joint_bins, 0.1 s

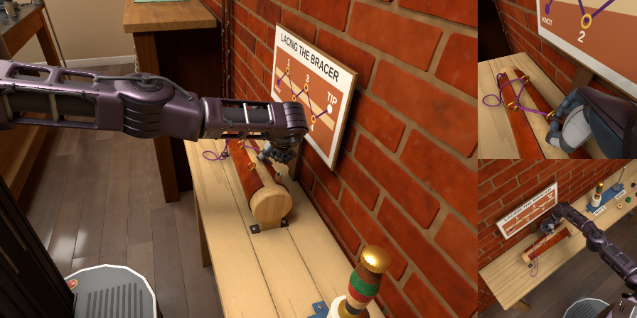R joints 76 9 -81 12 115 -70 -25, 627 -90 111, -44 30 -85, 83 50 -25, 3, tips 16 27 90, 16 49 92, 6 36 62, -9 34 55, -18 33 50. Torso joints 752. Base. Camera 399 -661 568, 22 77 -60, 96 -27 1

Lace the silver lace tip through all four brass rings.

128 129 128 131 128 129 129 14 128 126 128 128 127 128 128 128 128 128 128 128 128 128 128 128 128 128 128
